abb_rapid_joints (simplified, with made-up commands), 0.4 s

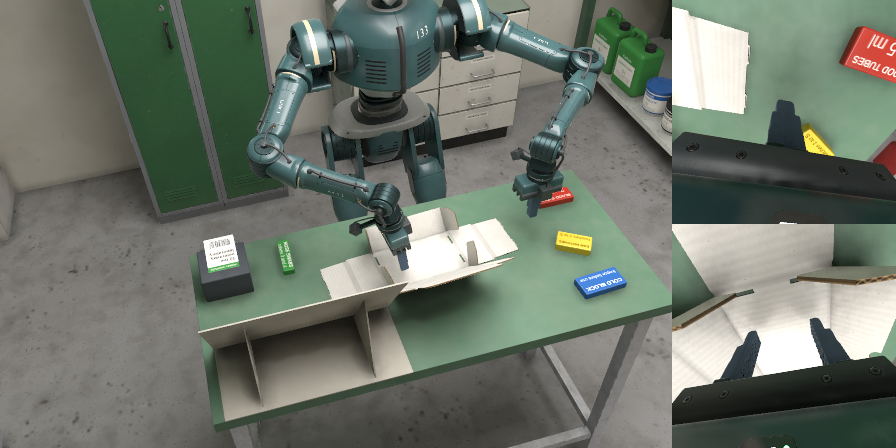R joints 70 35 -86 89 81 -75 -40, 481 -125 860, -2 17 -98, -100 -5 1, 63. L joints 73 49 -86 97 79 -83 50, 470 239 887, -1 -1 -100, -4 100 -1, 0. Torso joints 425. Base. Camera 1575 -506 2122, -70 15 -70, 26 96 -6
T_ROB_R: MoveAbsJ [70.3,35.2,-86.4,89.4,81.0,-74.7,-39.7], v10, fine, tool0;
T_ROB_R: g_MoveTo 62.6;
T_ROB_L: MoveAbsJ [73.2,48.9,-86.1,96.7,78.8,-82.5,50.1], v10, fine, tool0;
T_ROB_L: g_MoveTo 0.0;
Set_torso [425.3];
Set_base [0.0,0.0,0.0];

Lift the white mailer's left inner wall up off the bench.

T_ROB_R: MoveAbsJ [67.5,33.9,-87.1,87.1,78.9,-71.5,-40.9], v80, fine, tool0;
T_ROB_R: g_MoveTo 67.8;
T_ROB_L: MoveAbsJ [73.2,48.9,-86.1,96.6,78.8,-82.5,50.1], v10, fine, tool0;
T_ROB_L: g_MoveTo 0.4;
